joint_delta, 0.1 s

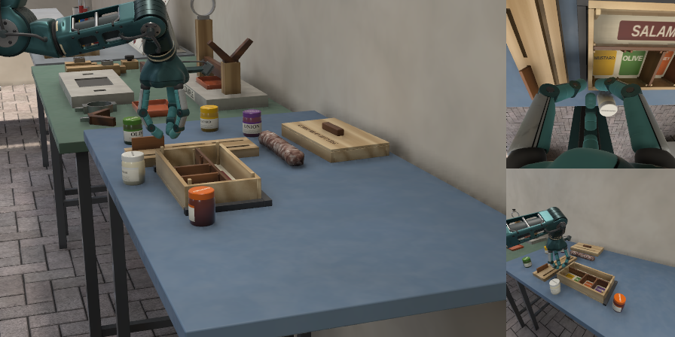R joints 29 -8 110 37 -92 105, 342 -77 89, -1 -4 -100, -65 -76 4, 17, tips 0 -16 153, 15 8 152, -15 9 152. Torso joints 811. Base. Camera -299 -1626 491, 46 84 -28, 88 -48 -2

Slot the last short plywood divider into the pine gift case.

R441496501513481478501t500499500i500500500m500500500 B500500500
